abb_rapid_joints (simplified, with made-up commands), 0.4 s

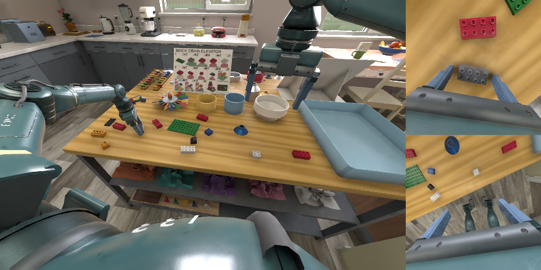R joints 110 12 -87 74 107 -103 65, 480 -16 1115, 0 0 -100, 0 -100 0, 110. L joints 90 62 -118 53 117 -63 -63, 502 549 820, 11 -12 -99, -73 -68 0, 88. Torso joints 368. Base. Head 22 44. Camera 106 30 1300, 67 27 -69, 37 -93 0
T_ROB_R: MoveAbsJ [110.4,11.5,-86.5,73.6,107.4,-102.6,64.6], v10, fine, tool0;
T_ROB_R: g_MoveTo 110.0;
T_ROB_L: MoveAbsJ [90.1,62.3,-118.4,53.3,117.1,-63.3,-63.4], v10, fine, tool0;
T_ROB_L: g_MoveTo 88.0;
Set_torso [368.0];
Set_base [0.0,0.0,0.0];
Set_head [21.6,43.7];

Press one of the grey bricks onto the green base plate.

T_ROB_L: MoveAbsJ [90.1,62.2,-118.4,53.2,117.1,-63.3,-63.4], v10, fine, tool0;
T_ROB_L: g_MoveTo 39.3;
